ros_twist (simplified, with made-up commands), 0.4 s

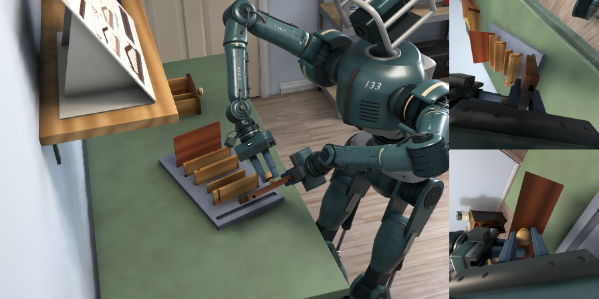R 428 -17 166, 0 70 -71, 51 -61 -60, 28. L 375 -2 140, 22 -69 -69, 0 71 -71, 16. Base. Camera 1258 1126 1281, -42 -70 -58, -83 55 -6

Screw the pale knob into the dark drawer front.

right_twist: {linear: {x: 0.000, y: 0.000, z: 0.001}, angular: {x: 0.00, y: -0.03, z: 0.02}}
right_gripper: {position: 0.041}
left_twist: {linear: {x: 0.000, y: 0.000, z: 0.000}, angular: {x: 0.00, y: 0.00, z: 0.00}}
left_gripper: {position: 0.001}
cmd_vel: {linear: {x: 0.000, y: 0.000}, angular: {z: 0.000}}
